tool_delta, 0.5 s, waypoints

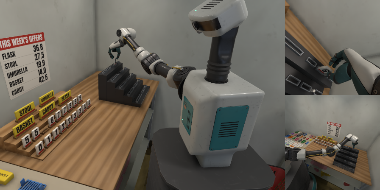R -173 366 1327, 1 95 32, -97 -6 22, 19, tips 15 30 124, 23 64 125, 6 64 125, -10 41 60, -22 40 55. Base. Camera 619, 4 44 89, 100 -9 0

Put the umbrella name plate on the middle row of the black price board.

R549529465500500500501t500499500i500500500m501500500r500499504l501499503 B500500500
